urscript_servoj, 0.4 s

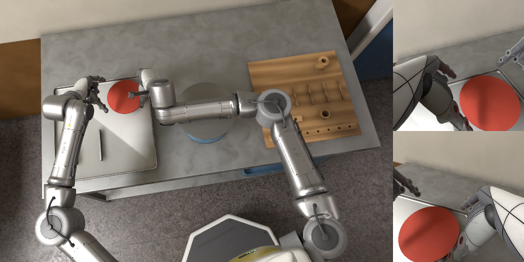R joints 83 31 -75 84 48 -68 108, 805 31 71, 14 40 -91, 93 -36 -1, 74, tips 9 -10 133, 16 112 134, 6 47 80, -11 44 71. L joints 77 44 -61 66 90 -53 28, 846 152 71, -12 -41 -91, -97 25 1, 74, tips 9 10 133, 16 -112 134, 7 -47 80, -10 -43 71. Torso joints 543. Base. Camera 261 50 1138, 27 -12 -95, -45 -89 -2
servoj([1.4497, 0.5465, -1.3039, 1.4705, 0.8367, -1.1811, 1.8893]) # right
rq_move(74) # right
set_thumb([0.009, -0.010, 0.133]) # right
set_index([0.016, 0.112, 0.134]) # right
set_middle([0.006, 0.047, 0.080]) # right
set_ring([-0.011, 0.044, 0.071]) # right
servoj([1.3479, 0.7658, -1.0599, 1.1540, 1.5758, -0.9314, 0.4974]) # left
rq_move(74) # left
set_thumb([0.009, 0.010, 0.133]) # left
set_index([0.016, -0.112, 0.134]) # left
set_middle([0.007, -0.047, 0.080]) # left
set_ring([-0.010, -0.043, 0.071]) # left
set_torso([0.543])
set_base([0.000, 0.000, 0.0000])

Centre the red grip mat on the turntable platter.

servoj([1.4344, 0.5434, -1.3077, 1.4670, 0.8214, -1.1717, 1.8922]) # right
set_ring([-0.011, 0.044, 0.070]) # right
servoj([1.3356, 0.7597, -1.0639, 1.1569, 1.5641, -0.9183, 0.5030]) # left
rq_move(75) # left
set_middle([0.007, -0.047, 0.081]) # left
set_ring([-0.011, -0.043, 0.072]) # left
set_base([0.000, 0.000, 0.0001])
